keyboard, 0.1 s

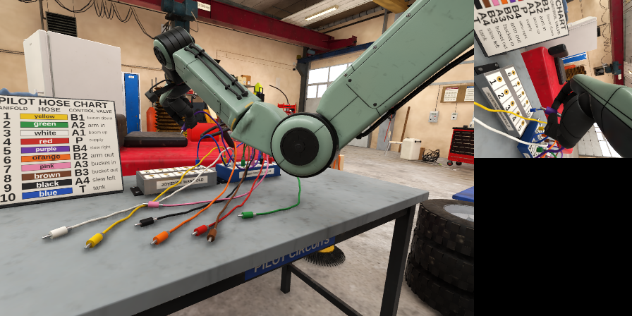R -149 40 731, 36 79 50, -67 -15 73, 0, tips 22 41 128, 24 68 131, 8 53 76, -14 51 68. Camera 1100, 1 18 98, 100 -4 0

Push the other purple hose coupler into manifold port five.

> d3 f8 w22 i4 q2 l5 x1
